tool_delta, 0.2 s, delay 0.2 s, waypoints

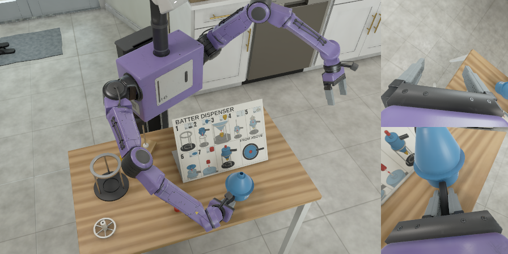R 162 1328 792, 45 58 67, 83 0 -56, 22. L 632 1062 1152, 30 87 -39, -72 -6 -70, 94. Base. Camera 2132, 0 74 68, 100 0 0

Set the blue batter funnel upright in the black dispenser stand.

R527499480501501501478 L500500499500500499500 B500500500
